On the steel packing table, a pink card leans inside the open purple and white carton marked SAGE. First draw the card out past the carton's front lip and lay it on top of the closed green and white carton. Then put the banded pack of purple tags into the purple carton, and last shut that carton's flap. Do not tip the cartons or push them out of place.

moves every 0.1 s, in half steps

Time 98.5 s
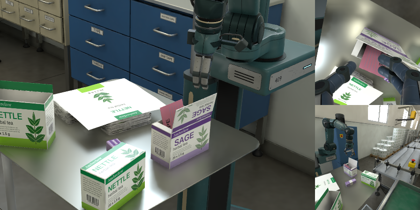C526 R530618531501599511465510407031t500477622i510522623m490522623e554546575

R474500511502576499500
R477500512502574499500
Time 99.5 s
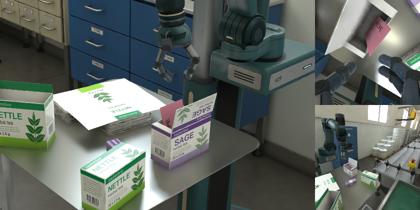C526 R515618537516599497404516524031t500477622i510522623m490522623e548546576

R481512510497574499500
R487522505497566499500e495498509
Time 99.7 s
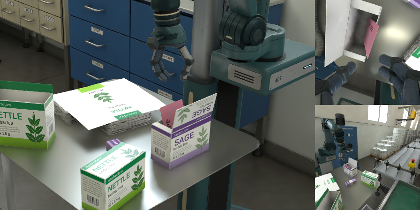C526 R513619538515599492415517550031t500477622i510522623m490522623e548546577

R494532500497554499500
R501538497498532501500
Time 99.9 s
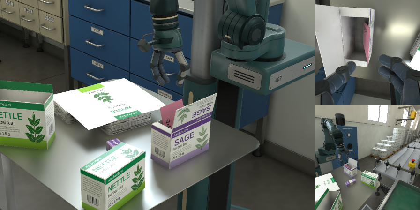C526 R512623538514598488428518567031t500477622i510522623m490522623e547546577

R508536492
R508522494
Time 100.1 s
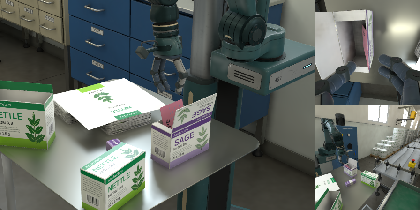C526 R512627538513598487431518570031t500477622i510522623m490522623e547546576

hold
R503498501500500500500
